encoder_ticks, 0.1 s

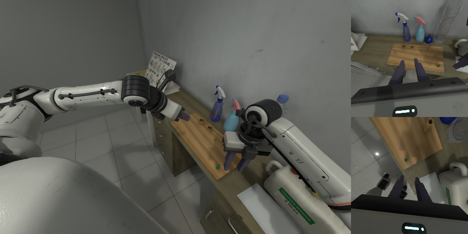R joints 64 2 -62 79 -123 108 37, 471 20 135, 0 0 -100, 47 -88 0, 39. L joints 56 73 -53 136 52 -72 -126, 492 265 256, 69 -10 -72, -14 -99 0, 34. Torso joints 365. Base. Head 36 40. Camera 139 50 594, 62 44 -64, 58 -81 0
2771,2070,1343,2943,650,3280,2467,39,2688,2881,1447,3590,2639,1232,610,34,365,0,0,2048,2452,2504

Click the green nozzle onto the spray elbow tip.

2770,2072,1344,2945,650,3279,2467,39,2690,2876,1446,3588,2638,1227,611,34,365,0,0,2088,2451,2504
